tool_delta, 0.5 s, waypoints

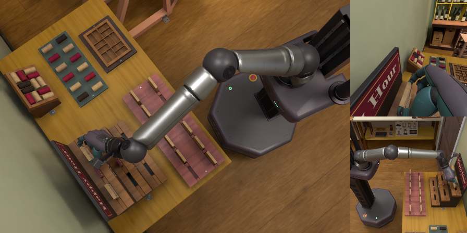R -299 1173 108, -47 80 -37, -61 0 79, 35, tips 15 12 124, 15 80 125, 6 45 63, -10 42 56, -22 42 51. Base. Camera 1465, 0 98 20, 100 0 0

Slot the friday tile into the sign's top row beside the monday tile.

R508508511500501500485t502519497i502483497m500500500r500499501l500500500
